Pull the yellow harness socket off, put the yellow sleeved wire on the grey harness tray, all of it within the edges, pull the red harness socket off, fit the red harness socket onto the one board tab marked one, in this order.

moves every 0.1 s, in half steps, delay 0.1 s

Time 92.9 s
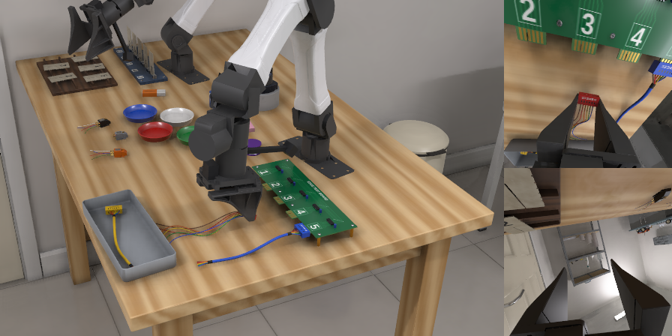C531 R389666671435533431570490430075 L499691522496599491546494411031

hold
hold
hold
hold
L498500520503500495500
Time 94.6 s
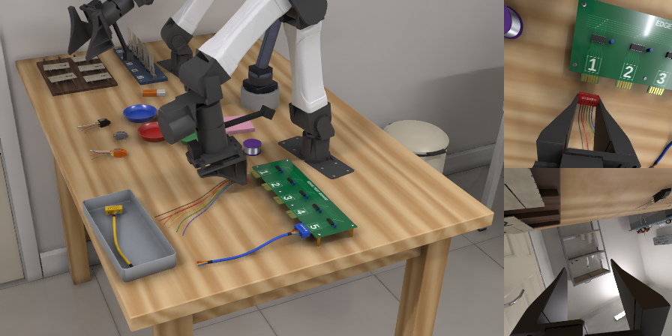C531 R389666671435533431570490430075 L497691555516598507546499411031

hold
hold
L503500503500500500500
hold
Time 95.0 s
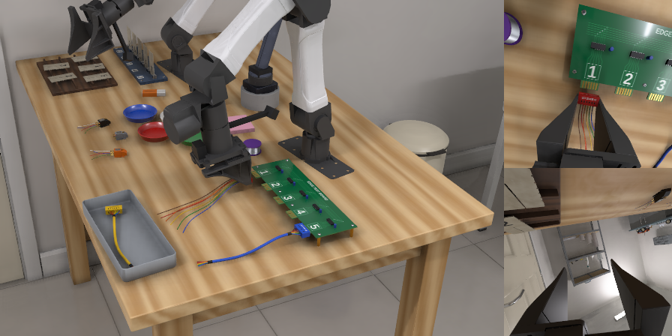C531 R389666671435533431570490430075 L498691556516598507546499411031

hold
hold
L504498505
L507498510
L511498509
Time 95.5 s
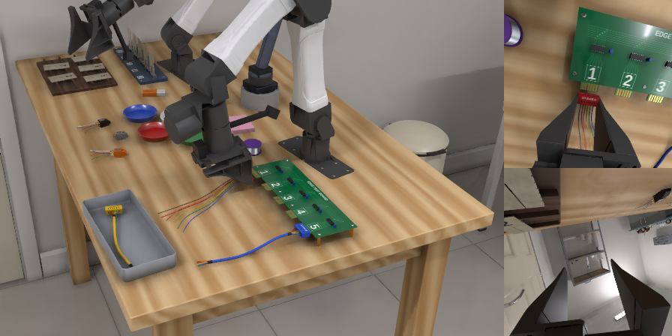C531 R389666671435533431570490430075 L499691557516598507546499411031

L513496507499500498500
L526492515505500490500
L541488523509500482500
L543486524511500482500
